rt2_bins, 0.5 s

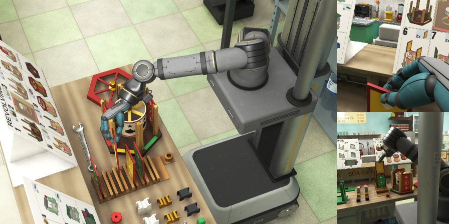R 618 194 239, 17 62 -77, 98 -16 9, 1, tips 13 34 105, 18 47 105, 4 47 106. Base. Camera 826 1087 1507, -24 -57 -78, -93 37 1

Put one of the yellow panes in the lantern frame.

0 123 111 161 129 129 59 255 128 128 128 128 128 128 128 128 128 128 128 128
